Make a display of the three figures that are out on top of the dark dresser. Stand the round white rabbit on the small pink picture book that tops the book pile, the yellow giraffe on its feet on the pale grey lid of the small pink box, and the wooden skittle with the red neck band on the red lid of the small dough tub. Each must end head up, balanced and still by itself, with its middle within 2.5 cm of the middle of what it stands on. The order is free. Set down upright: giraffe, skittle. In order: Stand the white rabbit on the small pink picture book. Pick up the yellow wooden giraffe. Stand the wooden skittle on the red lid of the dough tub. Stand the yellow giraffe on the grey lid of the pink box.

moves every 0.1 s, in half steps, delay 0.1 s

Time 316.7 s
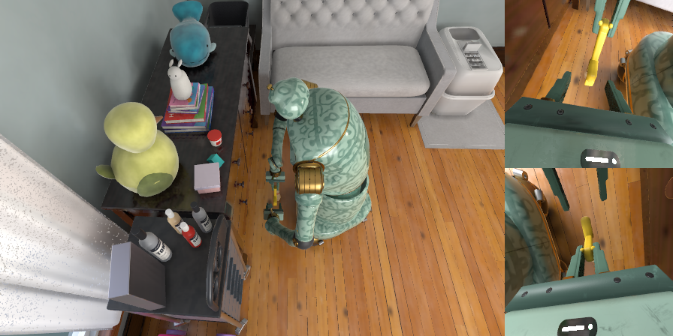C558 R505882452499596473400500506017e519804534 L503891433505553585600500494064e532807350

L484514542
L507526545
R499498498498500501500 L526536548500500500500
L536538545
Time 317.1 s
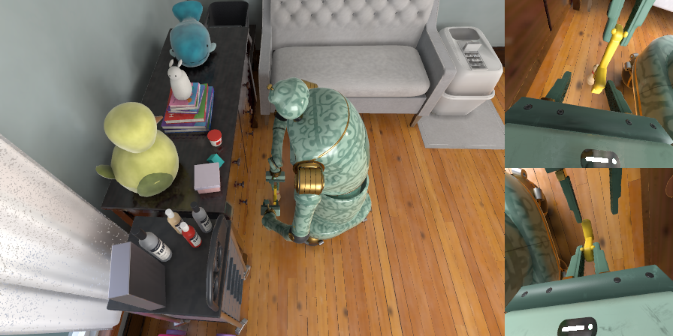C558 R505882453499596474400501506018e519804534 L500894441506553585600500493063e529810359

L534532533
L524520520
L512510508
hold
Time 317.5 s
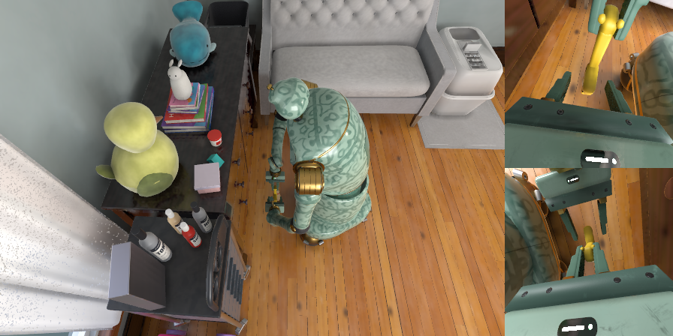C558 R505882452498596472400500506017e519804534 L506901448506553585600500493064e531813370

hold
L500498500499502498460
L500498500500502500460
L500500500500500500460
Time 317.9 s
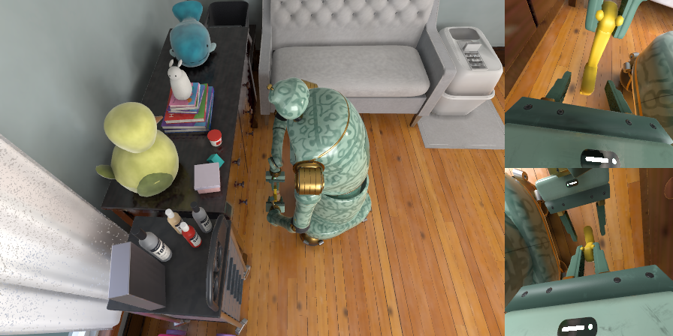C558 R505882453498596472400500506017e519804534 L506901449506553585600500493059e531813370

L500500500500500500472
hold
hold
hold
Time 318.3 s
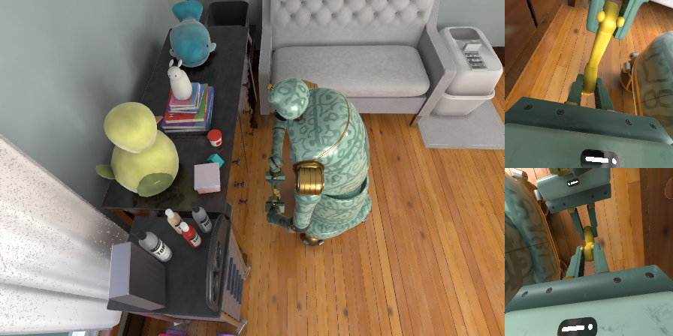C558 R505882453499596473400500506017e519804534 L506901449506553585600500493021e531813371

hold
R500498500500500500539
hold
hold
hold
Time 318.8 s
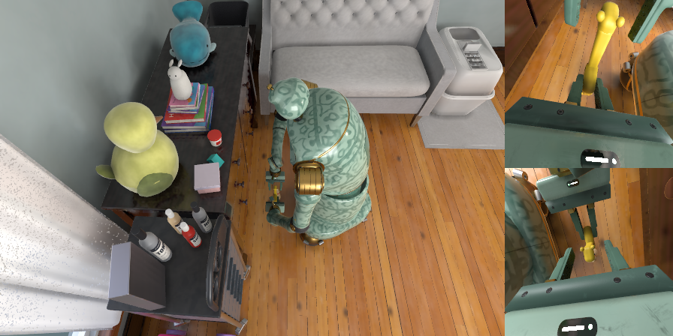C558 R505882452499596473400500506056e519804534 L506901449506553585600500493021e531813371

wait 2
R503500512500504500504 L500496485
R506502539500510500500 L496494456
R512504560500516500505 L491484432500498500500e503486437
R518510569500524500500 L487468418498498501500
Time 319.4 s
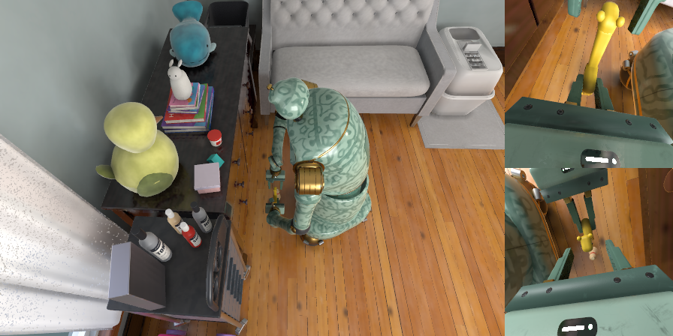C558 R505882455498596473400500508060e520803537 L506901446506553584600500493021e531813367

R520528570503528501500 L485450417498496501500
R527552565504530500500 L484430424496492502500
R528572553505530498500 L483418433496490502500
R523584542505528498500 L484410439496488502500e502434401
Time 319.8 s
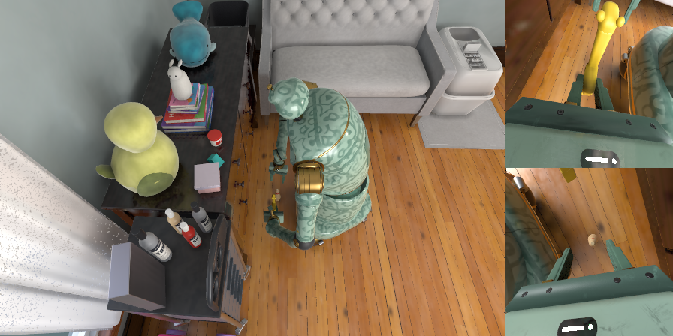C558 R510889471493597475404500529063e530801546 L503891427503556583600500497021e533805346

R515586524504526498500 L485410443496488502500e494428408
R505584506503522501500 L487412447496488500500
R498574495503518501500 L488422455496490500500
R492556488502512499500 L492436467498492501500
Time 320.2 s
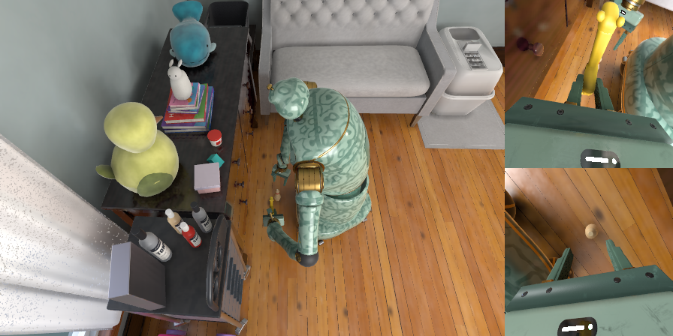C558 R513908477489597480412500547063e536806539 L500872413495560580600500506021e532789326

R492536488500506500500 L493456479498494501500
R495514494 L496480491
R499502498500502500500
R500498500
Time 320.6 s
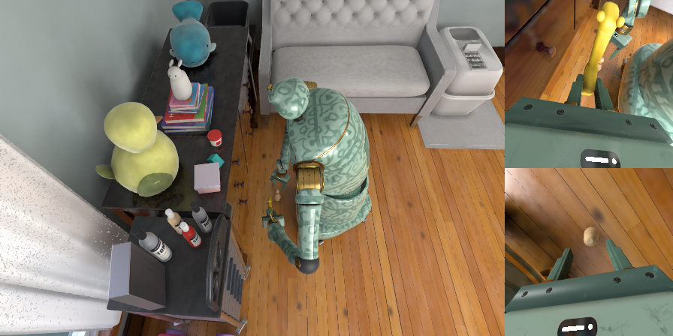C558 R512916475488597481415500552063e536809531 L499863408491562578599500511021e531780319

hold
hold
R496514500500500500497
R494532501
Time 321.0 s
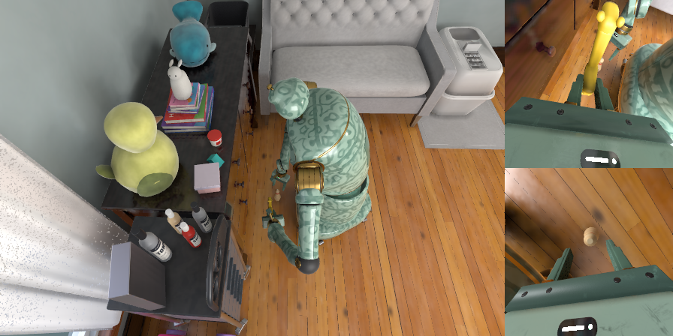C558 R512917475488597481415500553063e536809531 L499863408491562578599500511021e531781319

R494544496
R494548492500500500497
R493544490
R494536492
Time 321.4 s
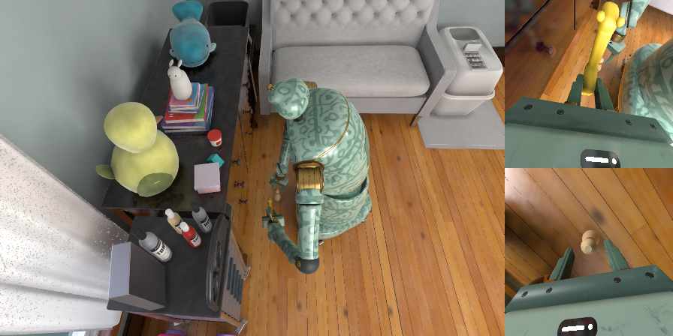C558 R510927474488597481415500553057e533812521 L499863408491562578599500511021e531781319

R498528495
R498520496
R497510499
R497504499
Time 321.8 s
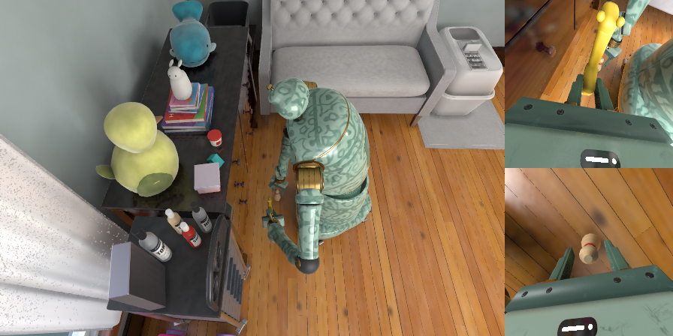C558 R510933472488597481415500553057e531813510 L499863408491562578599500511021e531781319

R500502500
hold
hold
R500500500500500500460
R500500500500500500460
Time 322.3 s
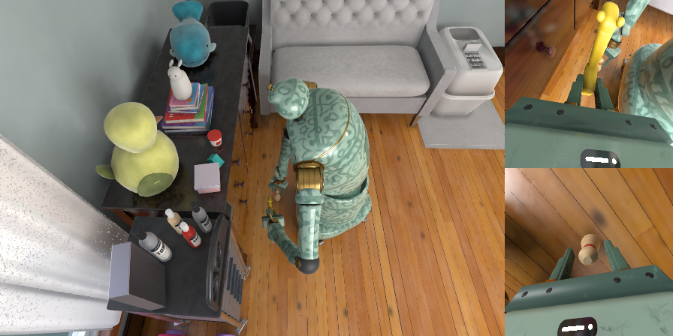C558 R509933472488597481415500553057e530813509 L499863408491562578599500511021e531781319

R500498500501500502460
R500498500501500502471
hold
hold
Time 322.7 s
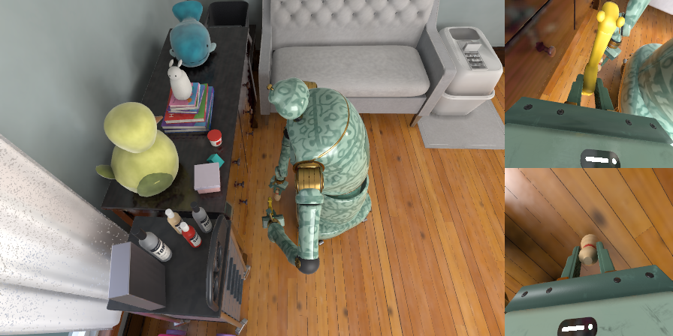C558 R509933472488597481415500553029e531813509 L499863408491562578599500511021e531781319

hold
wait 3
R501480502 L501494497500498500500
R501458502e505492570 L501490493500494500500
R498436505499506498500e511486587 L499484487497490499500
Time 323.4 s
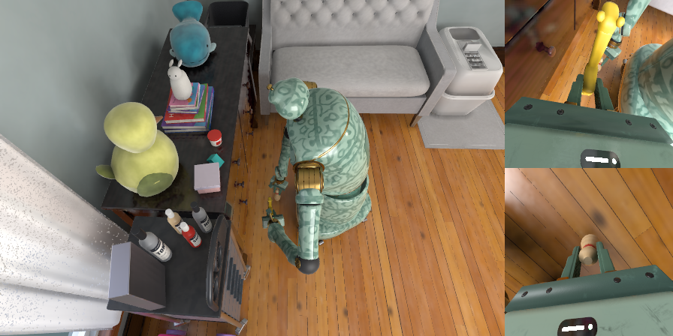C558 R509931472488597481415500553029e531813512 L499863408491562578599500511021e531780318

R499418507499510498500e521480591 L497478484497486499500
R497404512498514501500e527476589 L498474481497484499500
R497400517498516501500 L499470478497482499500
R496398520500514500500 L499468478497480499500e523470483
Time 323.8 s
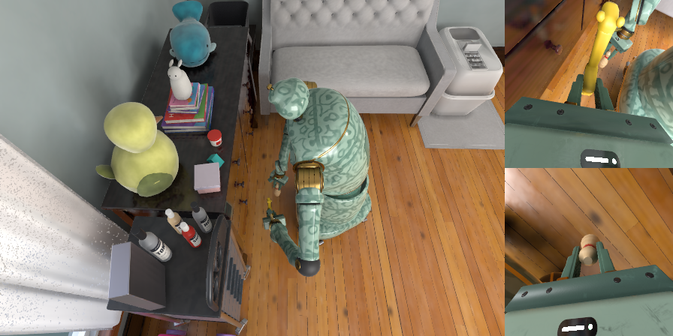C558 R509914474487597482419500559029e535809531 L498859404484563576598500521021e530774315

R498400521500514500500 L500468480496480500500e559484491
R497404519500514500500 L499472478496480500500e568488496
R499410513500514500500 L497478479497484499500e558490498
R500426509500512500500 L499484483497488499500e542492501
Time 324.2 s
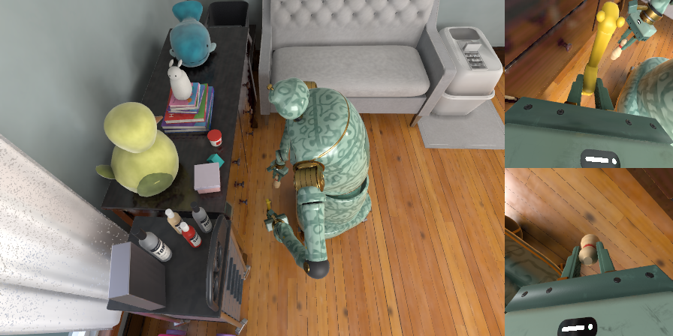C558 R508893478485597483426500567029e540802545 L498852400474566571594500535021e539769312

R500446504500508500500 L500490489498492501500
R500470500500504500500 L500494496
L500498500500498500500
hold
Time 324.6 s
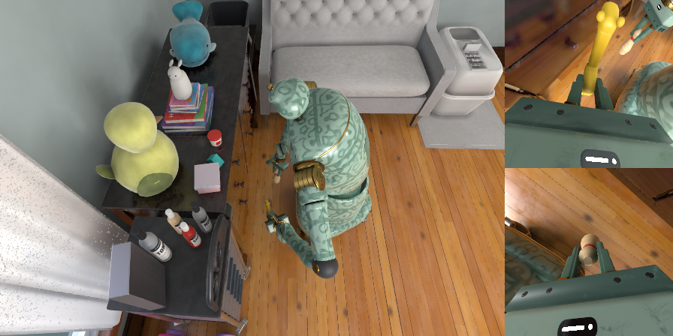C558 R508881480484597484430500571029e542799550 L498850397470567568591500541021e545767312

hold
hold
hold
R500498500 L500496500
R500492500e508496499 L500492500
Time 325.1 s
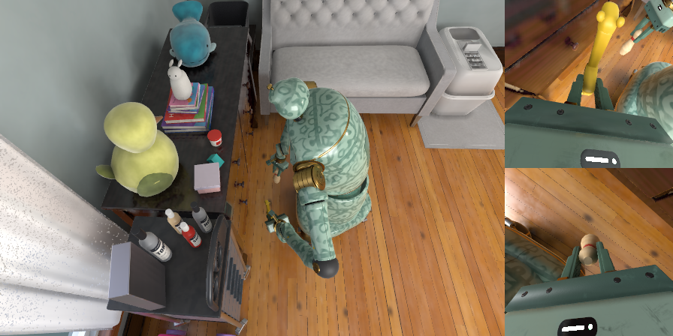C558 R508881480484597484430500572029e542799550 L498850397470567568591500541021e546768312

R498484501e515488495 L500484500e497484497
R500476500e517480494 L500476500e495476498
R498470501501500502500e517474494 L500470500e497470497
R498462501e517468494 L500462500e499466498
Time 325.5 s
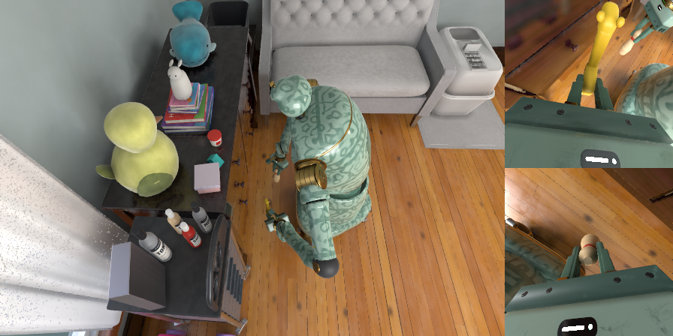C558 R508877480484597484430500572029e545797549 L497845397469567568591500541021e546765312

R500456500e517462494 L500454500501500502500e501460497
R500450500e518460496 L500450500e503456497
R500448500e516460497 L502448499e502454495
R500454500e514460496 L500452500e501458497
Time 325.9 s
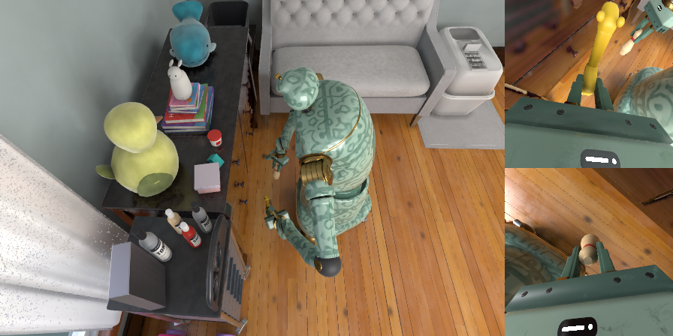C558 R507868480483597485430499572029e549789548 L497837397469566568591501541021e546756311

R500456500e513460494 L501456502e499460498
R500456500e511460495 L501458502e500460500
R500458500e509460496 L502458499e502460499
R500458500e509460496 L502456499e502458499
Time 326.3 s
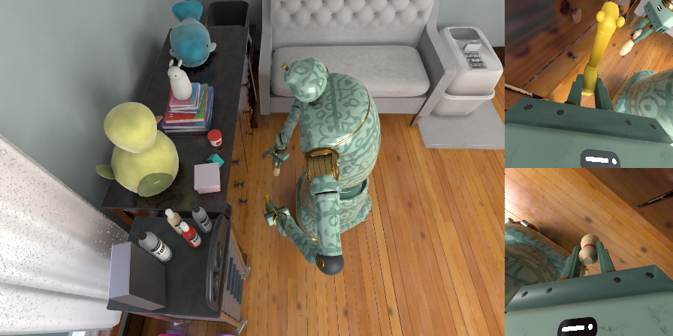C558 R507857480483597485430499572029e551780547 L497826397469566568591501541021e546747311

R502460499e509460496 L500458500e502460499
R502458499e510460498 L500458500e502460499
R500458500e510460498 L500458500e502460499
R500460500e509460496 L502460499e503460501
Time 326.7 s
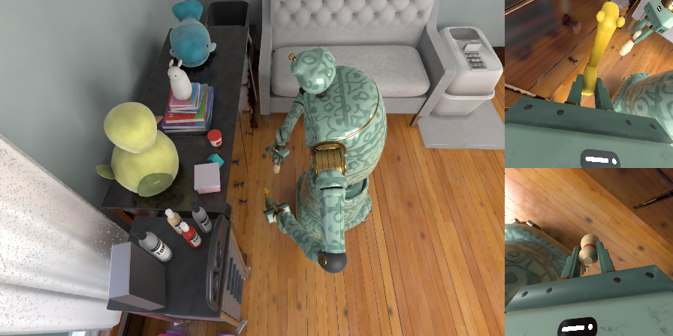C558 R507848480483597485430499572029e553771546 L497817397469566568591501541021e547738311

R500458500e509458496 L501458502e503460501
R500458500e509458496 L501458502e501460502
R503460501e509458496 L502458499e501458502
R503458501e510458498 L500456500e502458499
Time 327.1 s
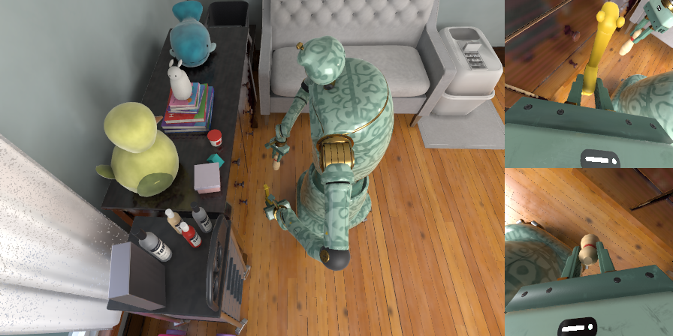C558 R507839480483597485430499572029e555762545 L497808397469566568591501541021e547730311

R500456500e507458497 L500458500e503458501
R500456500e507458497 L502456499e503458501
R500458500e507458497 L500456500e501458502
R500460500e506460495 L500460500e501460502
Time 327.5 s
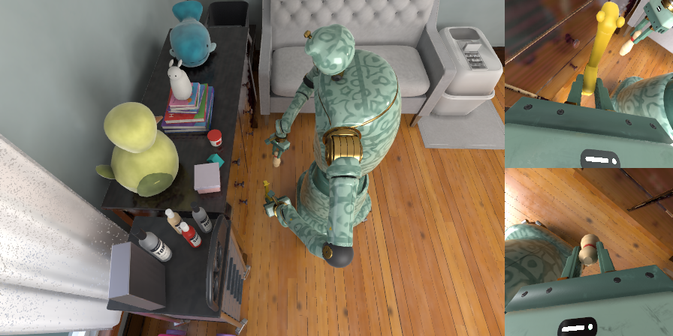C558 R508830480483597485430499572029e557753544 L497798397469566568591500541021e548720311

R499458498e507460497 L501460502e501460502
R502460499e507460497 L503460501e501460502
R503460501e507460497 L502458499e503458501
R502458499e507460497 L500458500e503458501
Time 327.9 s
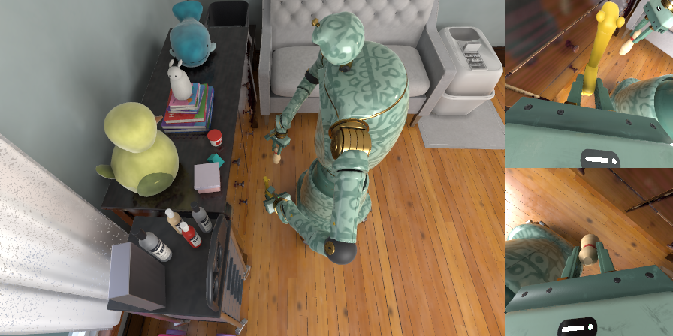C558 R508821480483597485430499572029e558745543 L497790397469566568591501541021e548712312

R500460500e506460495 L502462499e501460502
R500460500e507460497 L500460500e501460502
R502460499e507460497 L501460502e501460502
R502460499e507460497 L501460502e501460502
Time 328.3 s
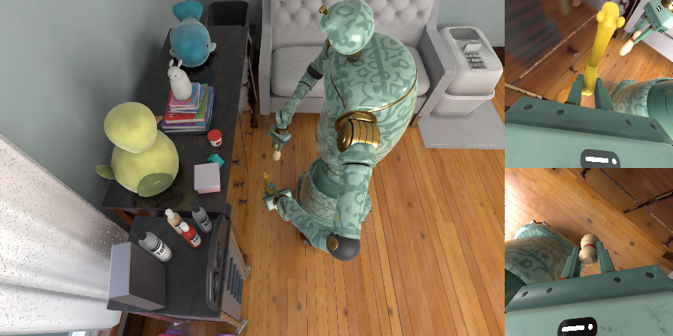C558 R508812480483597485430499572029e559736542 L497781397469566568591501541021e548703312

R502460499e506460495 L502460499e503460503
R500460500e506460495 L502460499e502460504
R500460500e506460495 L500460500e501460502
R501462502e506460495 L500462500499500498500e501460502
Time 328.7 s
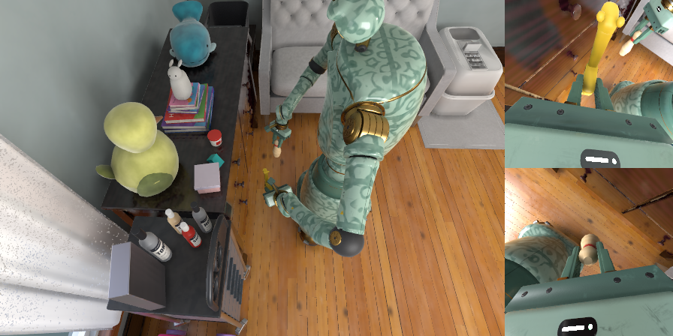C558 R508804480483597485430499572029e561727540 L497772397469566568591501541021e549694312

R503464501e508460494 L500464500e500460504
R503470501e507462490 L503470501e498464505
R502478499e506472493 L502478499e500474504
R500486500e505486496 L500486500e501486502
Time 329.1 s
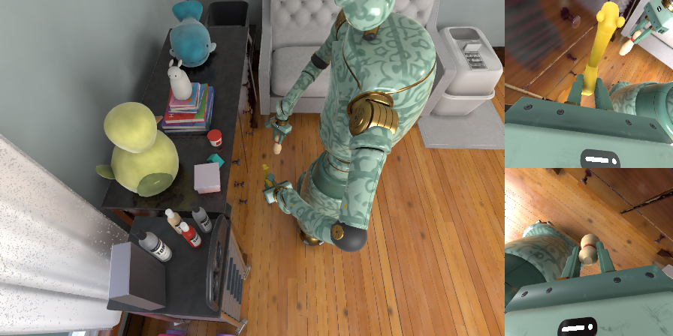C558 R508797480483597485430499572029e562718539 L498766397469567568591500541021e549685313

R500492500499500498500e504496498
R500496500
L502498499
hold
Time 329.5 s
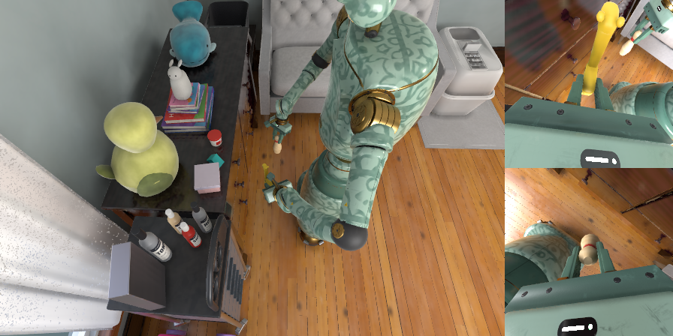C558 R508796480484598484430500572029e563717538 L498765397469567568591500541021e549684314

hold
R498466501500502500500 L499480498500494500500
R497432499500504500500 L497462499499488498500
R493412494500506500500 L497446497499482498500
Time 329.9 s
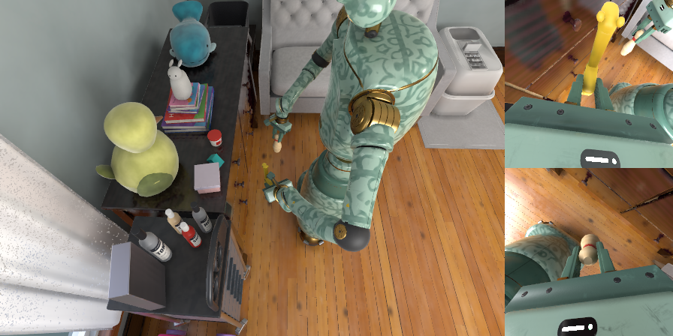C558 R508793480484598484431500572029e563716539 L498763397468567567591500543021e550683313

R488406492500506500500 L492438497500478500500
R483402490500506500500 L488432497498476501500
R478404486500506500500 L485430496498476501500
R473404484500506500500 L482432495500476500500
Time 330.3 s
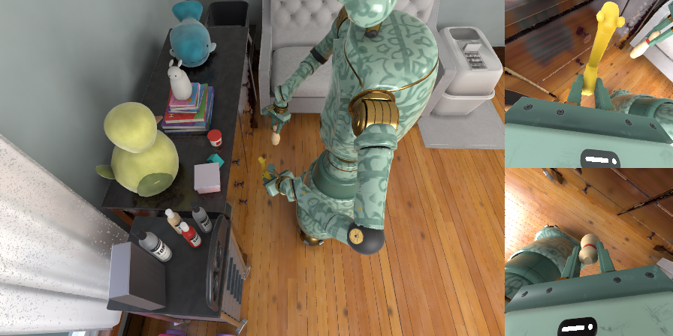C558 R506773478483597485434500575029e561714542 L496750397459568561583500556021e558682311

R469406481500506500500 L479432496502476499500
R463408477502506499500 L474434496499476498500
R461410476502506499500 L472436495499476498500
R457412473500506500500 L467438495500476500500
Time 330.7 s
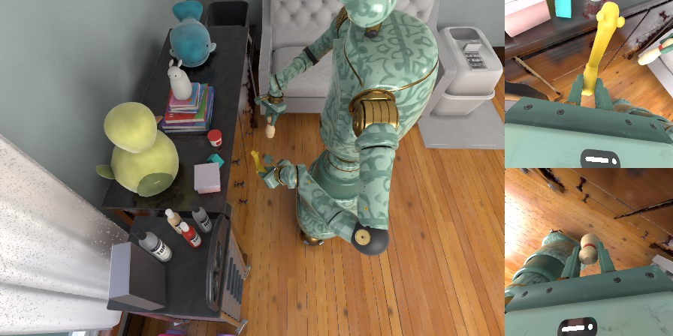C558 R498751473482597486438500579029e550712540 L490734395449569551570500571021e560680310

R455412472500506500500 L463440495500476500500
R452416471500506500500 L457442493500476500500
R451418469500506500500 L455446492499476498500
R448420466500506500500 L452450491499476498500
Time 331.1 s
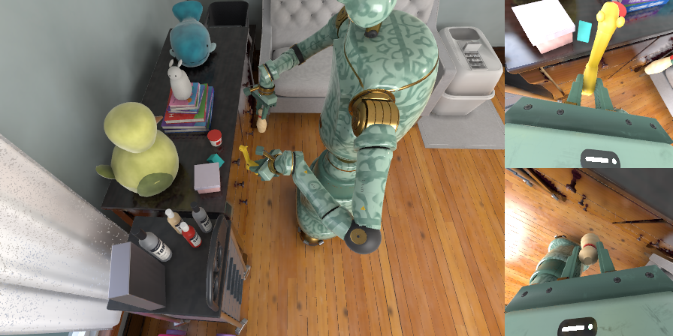C558 R488732467481597487442499582029e534705534 L482721394441570540556500583021e556682311

R445424465500506500500 L448452492500476500500
R442426464498506501500e437448458 L446456491500476500500
R442428464498506501500e445448455 L443460490499476498500
R440430463500506500500e447444451 L439466490499476498500
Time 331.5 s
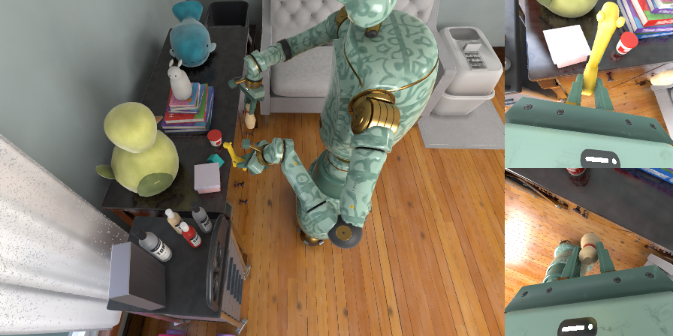C558 R477718460481597488445499584029e518693526 L471713392436571530542500591021e547687316

R436434461 L437470491500476500500
R436438459499506503500 L437476491502476499500
R433440458499508503500 L436482489501476497500
R429446455499506503500 L436490489499476498500
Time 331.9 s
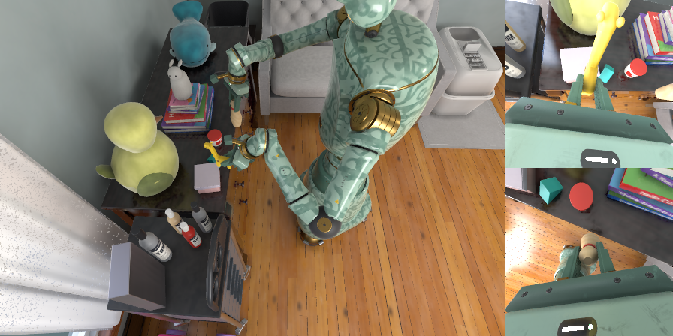C558 R461702451481598489450500587029e507681514 L456706390432572517523499597021e535691324

R425454455499506503500 L440500489500478500500
R425468455499506503500 L453512493500482500500
R429482455499506503500 L464520494500488500500
R448506466 L479522496500494500500
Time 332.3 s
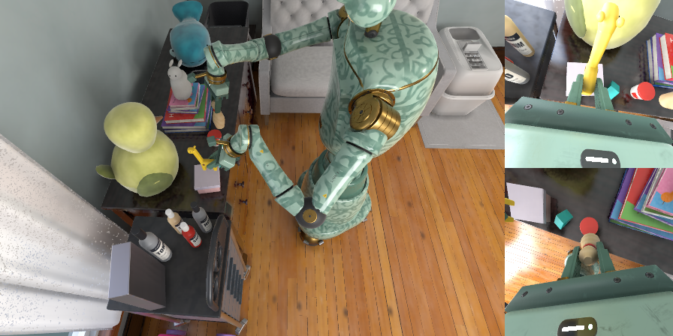C558 R447694442481598490453500588029e502669497 L444707388432573507509500600021e526693333

R469522481 L493522499
R486518493 L500512500
hold
hold
